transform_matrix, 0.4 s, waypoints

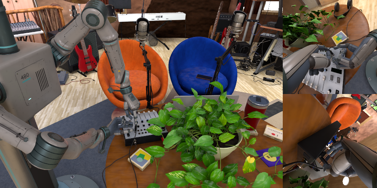R 422 229 94, 91 42 -4, -42 89 -17, 36, tips 15 21 122, 24 72 123, 6 73 123, -8 30 75, -18 31 67. L 391 270 129, -25 -2 -97, -92 31 23, 0, tips 32 -78 95, 29 -113 114, 6 -29 74, -8 -26 69, -19 -29 64. Camera 718 -512 797, -26 81 -53, 95 31 0
right matrix: 0.034 -0.423 0.906 0.422 -0.171 0.890 0.422 0.229 -0.985 -0.169 -0.042 0.094; gripper: 0.036; thumb: 0.015 0.021 0.122; index: 0.024 0.072 0.123; middle: 0.006 0.073 0.123; ring: -0.008 0.030 0.075; little: -0.018 0.031 0.067
left matrix: -0.297 -0.923 -0.246 0.391 -0.950 0.312 -0.021 0.270 0.096 0.228 -0.969 0.129; gripper: 0.000; thumb: 0.032 -0.078 0.095; index: 0.029 -0.113 0.114; middle: 0.006 -0.029 0.074; ring: -0.008 -0.026 0.069; little: -0.019 -0.029 0.064

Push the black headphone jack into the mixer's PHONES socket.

right matrix: -0.091 -0.422 0.902 0.394 -0.224 0.891 0.395 0.217 -0.970 -0.166 -0.176 0.111; gripper: 0.035; thumb: 0.015 0.022 0.122; index: 0.024 0.073 0.123; ring: -0.008 0.031 0.078; little: -0.018 0.032 0.069
left matrix: -0.293 -0.912 -0.287 0.385 -0.952 0.307 -0.003 0.272 0.091 0.273 -0.958 0.111; index: 0.026 -0.104 0.119; middle: 0.005 -0.028 0.074
